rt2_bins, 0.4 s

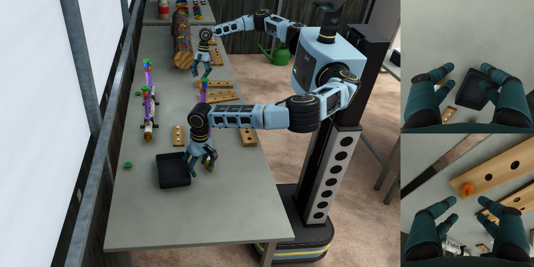R 485 -470 75, 12 21 -97, -87 50 0, 37, tips 19 -26 131, 19 26 131, -19 27 131, -19 -26 131. L 555 313 117, 0 0 -100, 87 49 0, 46, tips 19 31 131, 19 -31 131, -19 -32 131, -19 31 131. Base. Camera 637 1142 904, -8 -79 -61, -100 8 2

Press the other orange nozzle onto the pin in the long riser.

0 128 128 108 128 128 128 171 128 128 128 128 128 128 128 128 128 128 128 128 128 128 128 128 128 128 150 128 128 128 128 128 128 128 128 128 128 128 128 128 128 128
